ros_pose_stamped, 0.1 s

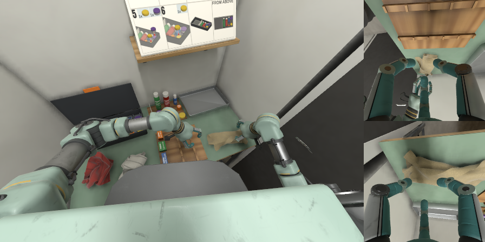R 431 -383 888, 37 -5 -93, 31 95 8, 60, tips 0 -38 147, 33 19 146, -33 19 147. L 396 -94 935, 6 -50 -87, 80 54 -25, 43, tips 0 30 147, 26 -15 147, -26 -15 147. Base. Head -5 55. Camera 97 -8 1532, 57 -5 -82, -9 -100 0
right_pose: {position: {x: 0.4309, y: -0.3835, z: 0.8881}, orientation: {x: 0.161, y: 0.969, z: 0.008, w: 0.189}}
right_gripper: {position: 0.0598}
right_thumb: {thumb_x: 0.0000, thumb_y: -0.0380, thumb_z: 0.1466}
right_index: {index_x: 0.0330, index_y: 0.0189, index_z: 0.1462}
right_middle: {middle_x: -0.0327, middle_y: 0.0188, middle_z: 0.1466}
left_pose: {position: {x: 0.3963, y: -0.0942, z: 0.9349}, orientation: {x: 0.427, y: 0.866, z: -0.216, w: 0.143}}
left_gripper: {position: 0.0434}
left_thumb: {thumb_x: 0.0000, thumb_y: 0.0296, thumb_z: 0.1468}
left_index: {index_x: 0.0260, index_y: -0.0148, index_z: 0.1467}
left_middle: {middle_x: -0.0256, middle_y: -0.0149, middle_z: 0.1468}
base: {forward: 0.0000, left: 0.0000, turn_left: 0.000}
head: {pan: -0.087, tilt: 0.959}

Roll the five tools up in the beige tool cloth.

right_pose: {position: {x: 0.4314, y: -0.3579, z: 0.8968}, orientation: {x: 0.205, y: 0.972, z: 0.020, w: 0.109}}
right_gripper: {position: 0.0597}
right_thumb: {thumb_x: 0.0000, thumb_y: -0.0377, thumb_z: 0.1466}
right_index: {index_x: 0.0333, index_y: 0.0189, index_z: 0.1462}
right_middle: {middle_x: -0.0330, middle_y: 0.0188, middle_z: 0.1466}
left_pose: {position: {x: 0.3957, y: -0.0943, z: 0.9352}, orientation: {x: 0.427, y: 0.866, z: -0.216, w: 0.144}}
left_gripper: {position: 0.0432}
left_thumb: {thumb_x: 0.0000, thumb_y: 0.0297, thumb_z: 0.1467}
left_index: {index_x: 0.0261, index_y: -0.0148, index_z: 0.1466}
left_middle: {middle_x: -0.0258, middle_y: -0.0148, middle_z: 0.1467}
base: {forward: 0.0001, left: 0.0001, turn_left: 0.001}
